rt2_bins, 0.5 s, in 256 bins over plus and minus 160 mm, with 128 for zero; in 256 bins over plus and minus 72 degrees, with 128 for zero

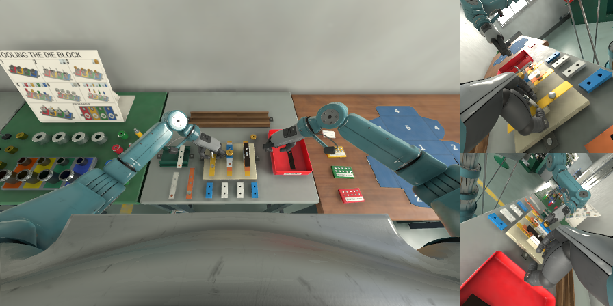R 397 -176 93, 5 1 -100, 0 100 1, 13, tips 17 27 107, 17 67 108, 6 44 74. L 395 69 33, -14 -4 -99, 3 100 -4, 12, tips 18 -27 107, 17 -66 108, 6 -44 67. Base. Head 0 62. Camera 111 0 611, 47 0 -88, 0 -100 0

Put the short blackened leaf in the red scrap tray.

0 113 203 117 129 125 128 219 128 128 128 128 128 128 128 128 128 129 145 171 129 128 128 222 128 128 128 128 128 128 128 128 130 128 128 128 128 128
